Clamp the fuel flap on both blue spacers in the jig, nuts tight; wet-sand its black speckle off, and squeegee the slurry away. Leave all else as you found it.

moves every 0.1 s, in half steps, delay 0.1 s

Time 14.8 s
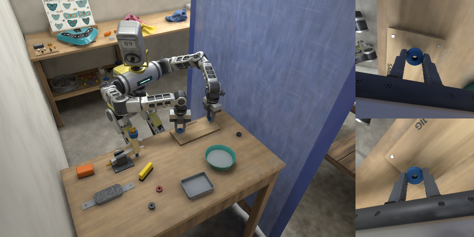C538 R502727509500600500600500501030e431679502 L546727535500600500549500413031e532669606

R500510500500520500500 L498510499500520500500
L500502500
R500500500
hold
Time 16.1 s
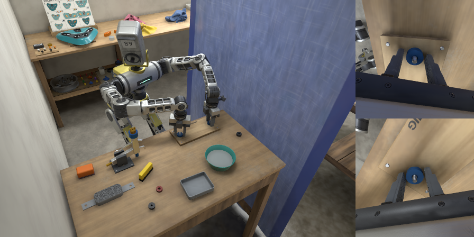C538 R502735509500600500599500488050e430682501 L546734535500600500537500407050e534672606

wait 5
L500498500
R500492500 L500492500
R500482500 L500482500
R500468500 L500468500
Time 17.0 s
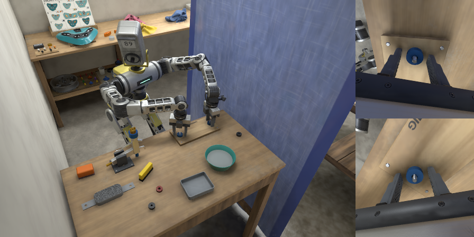C538 R502734509500600500599500488050e430682501 L546734535500600500537500407050e534672606

R500460500 L500458500
R500464500 L499464502
R500476500 L498476499
R500488500 L500490500
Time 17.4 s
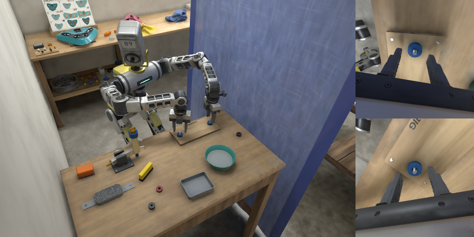C538 R502726509500600500599500488050e431679502 L546726535500600500537500407050e532669606

L500496500
R500500500
hold
hold
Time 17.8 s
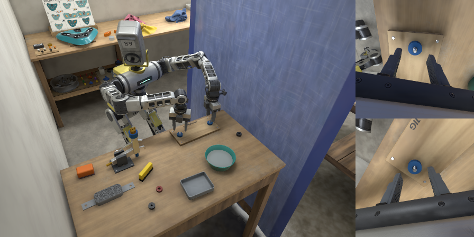C538 R502725509500600500599500488050e431678503 L546724535500600500537500407050e532669606

R500494500e497490500 L500494500e498490499
R500480500e497478500 L500482500e498478499
R500466500e498466499 L500468500e500466500
R500458500e500458500 L500456500e500458500
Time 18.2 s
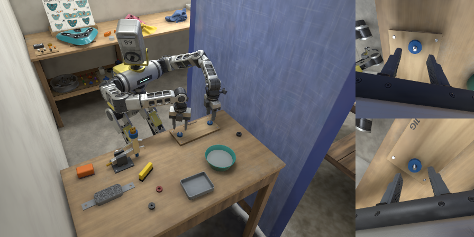C538 R502723509500600500599500488050e431676503 L546722535500600500537500407050e532667606

R500448500e499452502 L500448500e497454500
R500450500e499454502 L500450500e497456500
R500456500e500460500 L500456500e500458500
R500458500e500460500 L500458500e500458500
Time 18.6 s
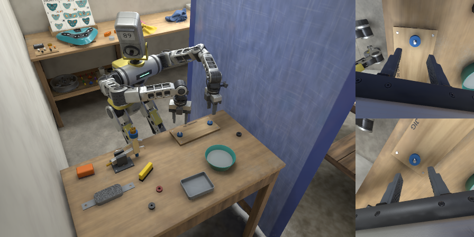C538 R502711509500600500599500488050e431666503 L546711535500600500537500407050e531657606

R500458500e500458500 L500458500e500460500
R500460500e500460500 L500460500e500460500
R500462500e498460499 L500462500e500460500
R500462500e498460499 L500462500e500460500
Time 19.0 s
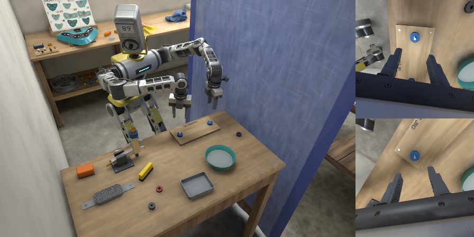C538 R502701509500600500599500488050e431657503 L546701535500600500537500407050e531648606

R500460500e500460500 L500460500e500460500
R500462500e500460500 L500462500e500460500
R500464500e498462499 L500464500e502460501
R500470500e500464497 L500470500e503462500
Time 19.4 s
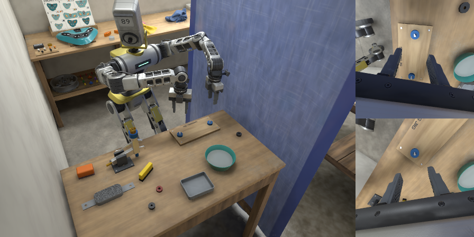C538 R502693509500600500599500488050e431648503 L546693535500600500537500407050e531639606

R500482500e498476499 L500482500e502476501
hold
hold
hold
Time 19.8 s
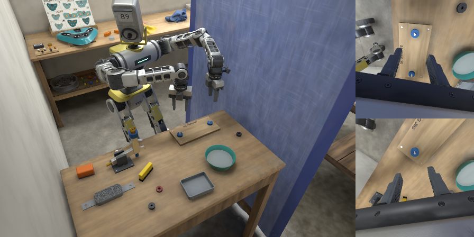C538 R502690509500600500599500488050e431643503 L546690535500600500537500407050e532633606

hold
hold
B501500498
B504500491
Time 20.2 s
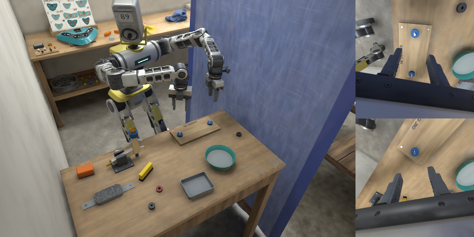C538 R502690509500600500599500488050e431643503 L546690535500600500537500407050e532634606

B509500481
B515500470
R500502497 L500502497 B519499461
B523499452
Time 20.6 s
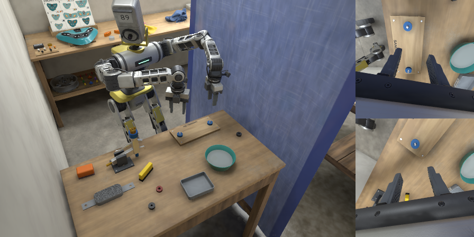C538 R498690501500600500598500481050e427643500 L544689524500600500531500405050e534633598

B527499443
R498500499 L500500497 B531498436
L500500497 B534498431
B535498427
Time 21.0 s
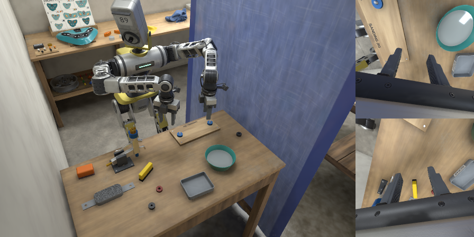C538 R484690480500600500593500463050e415643493 L533690494500600500513500401050e537634570

B536497424
B537497422
R498500499 B538497422
L498500499 B537497424
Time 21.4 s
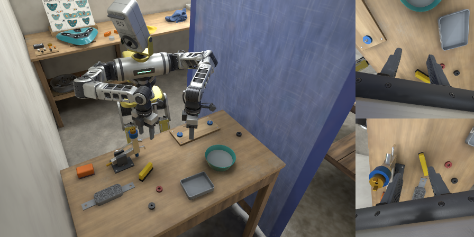C538 R464690460500600500584500445050e397643486 L515690464500600500492500400050e534634533

B535498427
B532498431
B530498437
L502498501 B527498444
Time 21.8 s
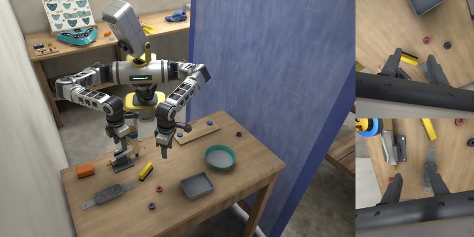C538 R438690443500600500569500428050e379643484 L489690435500600500470500405050e522634499

B523499452
B518500461
R502498501 B514500471
L503500503 B509500481
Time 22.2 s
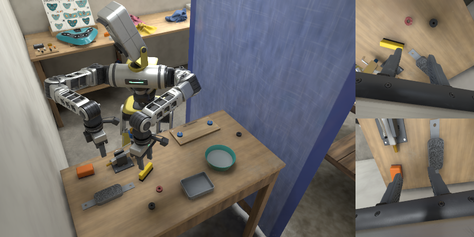C538 R417690435500600500556500417050e367643484 L466690419501600500455500411050e511634478

R503500500 B504500492
B501500502
L503498500 B499500511
B498500520
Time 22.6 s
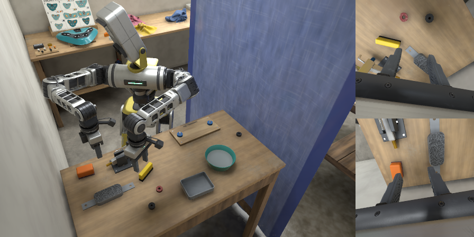C538 R415690434500600500555500416050e365643484 L464690417501600500453500412050e508634474

B498500529
R503498500 L502500501 B498500537
R503500500 B498500545
L502500501 B497500553
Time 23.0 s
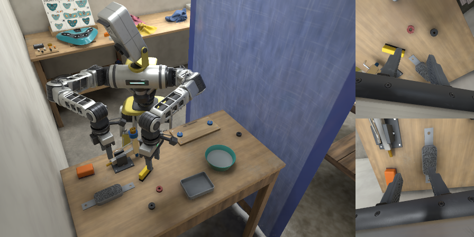C538 R426690433500600500561500421050e371643479 L476690420500600500461500408050e516634480

B496499559
R502500501 B496499564
L500500500 B496500569
R501500498 L503500500 B495500574
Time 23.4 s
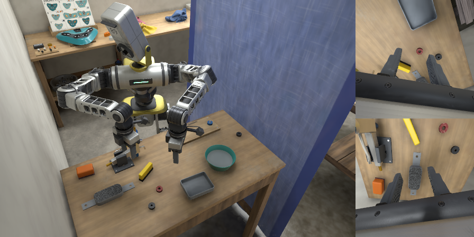C538 R452690433500600500576500435050e387643468 L503690431500600500480500402050e529633495

B495500577
B495500579
R500500500 B495499580
B495499580
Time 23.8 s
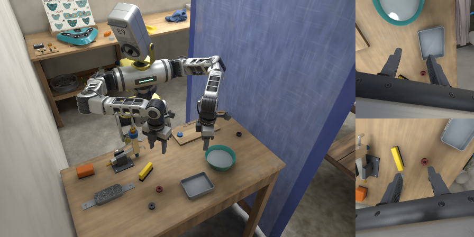C538 R482690440500600500589500455050e410643459 L533690450500600500504500400050e541633518

B495500579
B495500577
B495500574
B496500570
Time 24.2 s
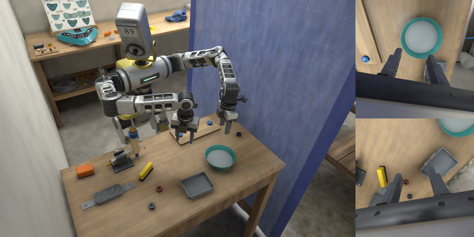C538 R510690454500600500598500478050e435643455 L556690476500600500528500404050e548633545

B496499565
B496499559
L498500499 B497500552
L498500499 B498500545
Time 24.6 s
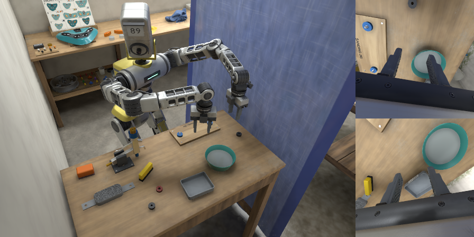C538 R527690468500600500600500495050e456643457 L569690498500600500544500410050e549633567

R498500499 B498500538
B498500529
L498498499 B498500520
B499500512
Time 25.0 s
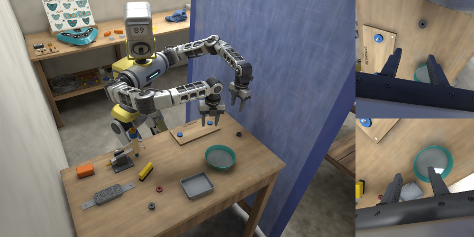C538 R537690480500600500600500507050e468643459 L575690514500600500555500416050e547634580

R500500497 L498500496
hold
hold
hold
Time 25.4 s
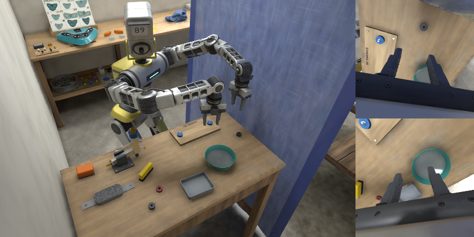C538 R538690481500600500600500509050e470643460 L576690516500600500556500417050e546634582

hold
R486504491500502500500
R468508482500506500503
R444516467500510500500
R424522457500514500500
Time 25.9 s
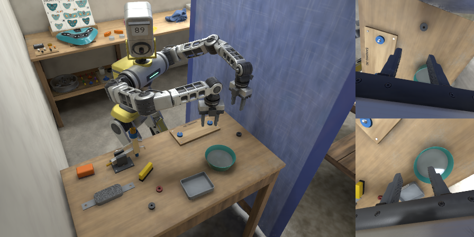C538 R536690480500600500600500508051e467643457 L576690516500600500556500417050e546634582

R412524449500518500500
R409526447500524500506
R406526447502528501500
R406526447502528501503
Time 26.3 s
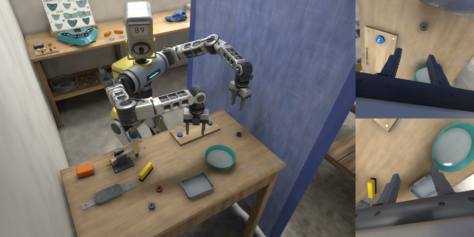C538 R517696469501600500600499493059e449646446 L576690516500600500556500417050e546634582

R408524446499528502500e400516478
R408526446499528502503e400516486
R409526447500530500500
R408526448502530501504
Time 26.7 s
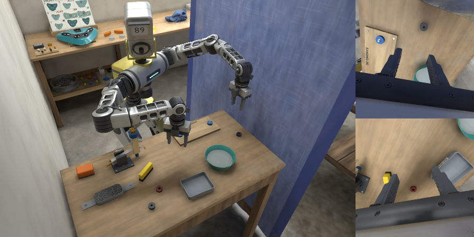C538 R496701457500600500596499472065e426651440 L576689516500600500556500417050e547633582

R406526447500528503500
R408526446499528502503
R408526446499530502500
R406524447500530500503
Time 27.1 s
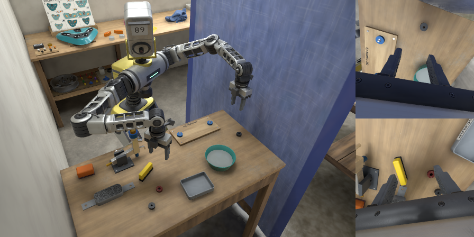C538 R478707446500600500589500454072e404658442 L576690516500600500556500417050e547633582

R408524448500528500500
R409526447500528500504
R408526446499528502500
R408526446499528502503e442526543
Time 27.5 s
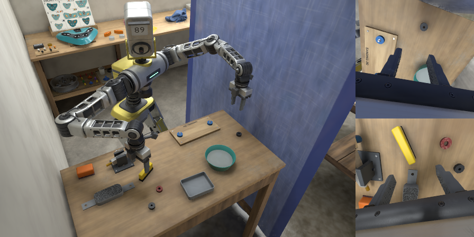C538 R455713433500600500574500433079e385664449 L576690516500600500556500417050e547633582

R408526446500528500500e449528541
R409528447500526500500
R415536452499522502500
R427544456499516502500
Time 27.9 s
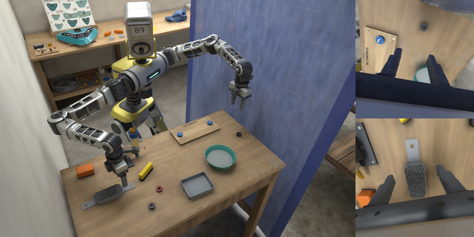C538 R435719421500600500558500419082e373669458 L576690516500600500556500417050e546634582

R453544472500510500500
R479536488500506500503
R493520497
hold
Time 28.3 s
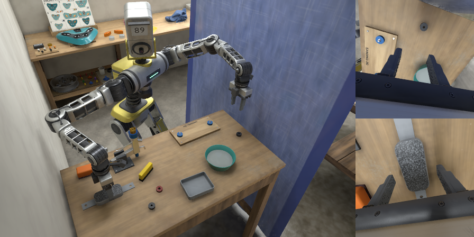C538 R424728415500600500551500414085e370670462 L576689516500600500556500417050e546634582

hold
hold
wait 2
R502508501
R502518501
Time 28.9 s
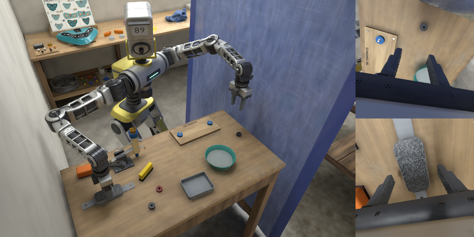C538 R424729415500600500551500414085e369670462 L576689516500600500556500417050e546634582

R499530502
R499538502e500504500
R499534502e500504500
R500522500e500502500
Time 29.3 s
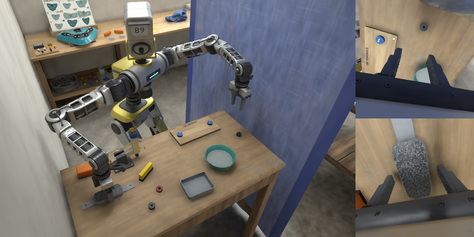C538 R424735415500600500551500414085e370670462 L576690516500600500556500417050e546634582

R500510500e500500500
hold
R500500500
R500500500500502500460
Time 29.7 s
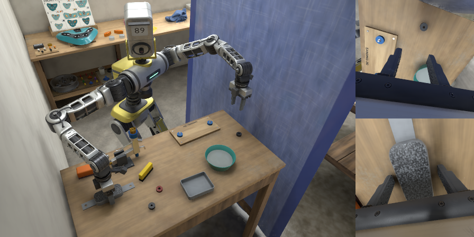C538 R424738415500600500551500414085e370670461 L576689516500600500556500417050e546634582

R500500500500502500460
R500500500500500500460
R500500500500500500460
R500500500500500500490
R500500500500500500490
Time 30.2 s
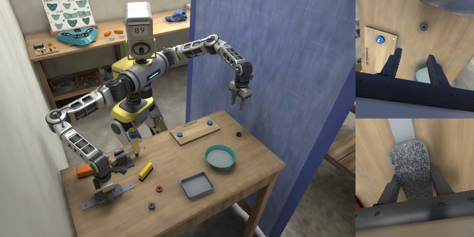C538 R424738415500600500550500413057e370670461 L576690516500600500556500417050e546634582

R500500500500500500490
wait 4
R500486500
R502468501
R512444510
R528428523
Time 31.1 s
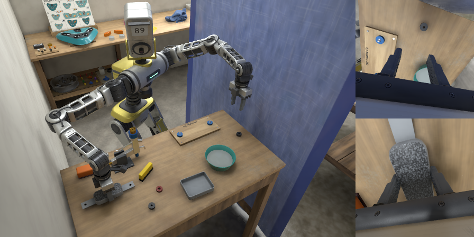C538 R424735415500600500550500413057e370670462 L576690516500600500556500417050e546634582

R545430539
R562440550e521500481
R571454558
R576466562
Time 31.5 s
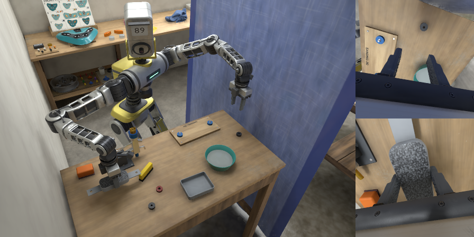C538 R433720423500600499550499413057e371670460 L576689516500600500556500417050e546634582

R576476565
R579480564
R579484564
R581488566
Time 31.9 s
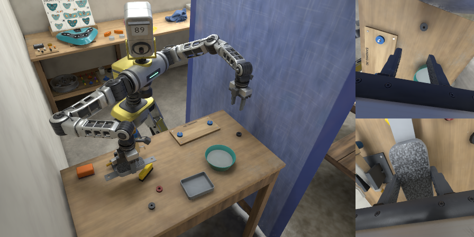C538 R448714435500600499550500413057e380666452 L576690516500600500556500417050e546633582

R581492566
R581496566
R581498566501498498500e589470469
R581502566
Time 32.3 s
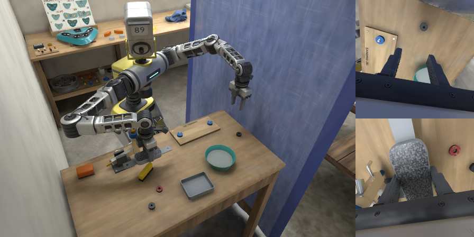C538 R465712450500600499550500413057e397661444 L576690516500600500556500417050e546633582

R579504564
R579508564
R579510564
R579514564e607486505
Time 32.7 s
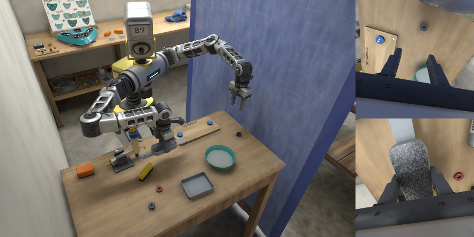C538 R483713464500600500551500414057e419655440 L576689516500600500556500417050e546634582

R581516566e608486513
R579516564
R576516562
R568516556
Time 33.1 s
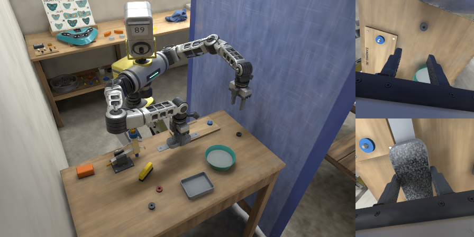C538 R503716481500600500550500414057e443653443 L576689516500600500556500417050e546633582

R548516539
R526516521
R511510509
hold
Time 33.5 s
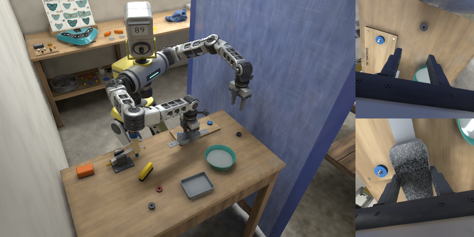C538 R514720490500600499550500414057e457654448 L576690516500600500556500417050e546633582

hold
hold
hold
R504500514
R511500534
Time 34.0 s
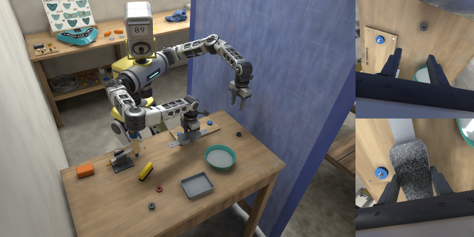C538 R514721490500600500551500414057e457655448 L576690516500600500556500417050e547633582

R517500558499500502500
R525502574499500504500e563490543
R527502584e566496549
R529502585499498502500e564502552
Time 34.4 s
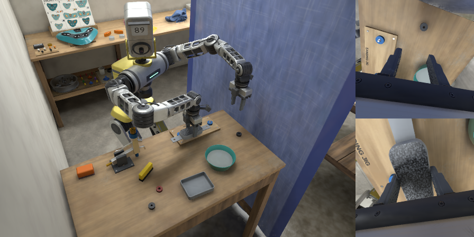C538 R517721499499600499551500414057e467654454 L576690516500600500556500417050e546634582

R526508583e560502556
R522516572
R513524544500500500500
R506528518
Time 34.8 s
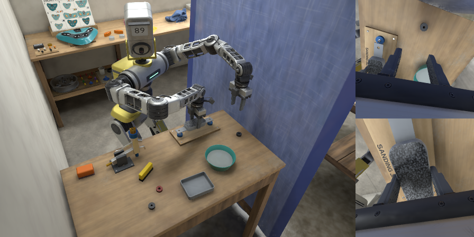C538 R523723519498600498551500414057e480655466 L576690516500600500556500417050e546634582

R502526504
R500522500
R498518499
R501514498
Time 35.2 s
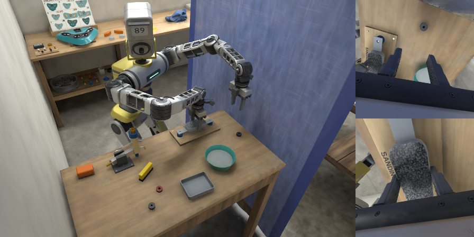C538 R524728522498600498551500414057e482658468 L576689516500600500556500417050e546634582

hold
hold
hold
R498504499 L504516498500496500500
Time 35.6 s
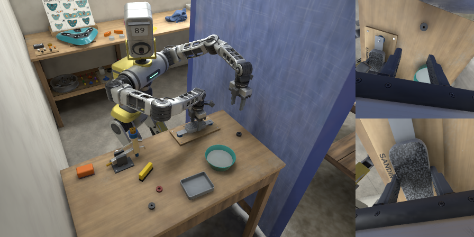C538 R524730522498600499551500414057e482659468 L576689516500600500556500417050e546634582

R498508499499498502519 L510536498500492500500
L518564497500488500500
L527588496500484500503
L529600496500484500500
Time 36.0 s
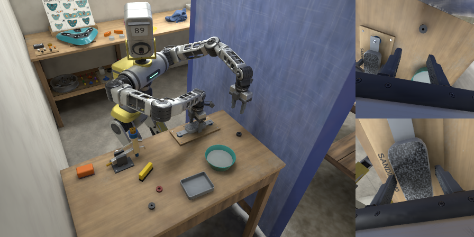C538 R524731522498600498551500414076e482659468 L577695516500600500560500420050e548638581

L528604494500484500500
L525604495500482500500
R500496500 L520596498500482500500
R500484500 L513572500498488499500
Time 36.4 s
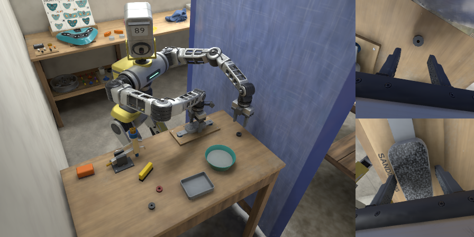C538 R524731522497600498552500414076e482659468 L583717515500600501569501428053e550651577

R499470494 L506546499498492499500e499520492
R487460469 L501520498
R475462439
R464476417
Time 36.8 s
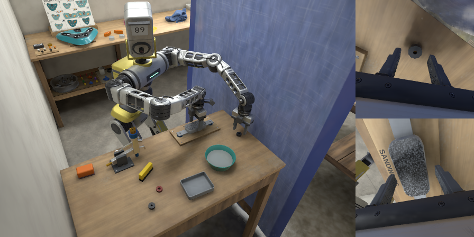C538 R523725519497600498552500414076e480656466 L586731515500600500576500435053e550657574

R459492405500500500496 L500500500
R457500398
R455502397500500500500
R454504398
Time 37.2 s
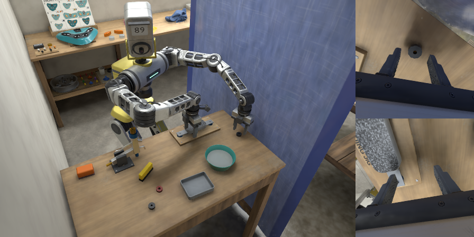C538 R515722499498600498551500414072e464654452 L586731515500600500576500435053e550657574

R455504399500500500496
R457502401
R457502398500500500497e414498476
R457502398
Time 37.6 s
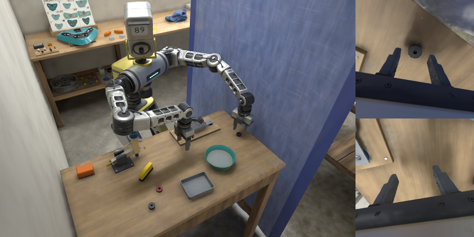C538 R505723476498600499552500414068e444656442 L585731515500600500576500435053e550657574

R457500398
R455502399500500500500
R455504399500500500495
R457502398
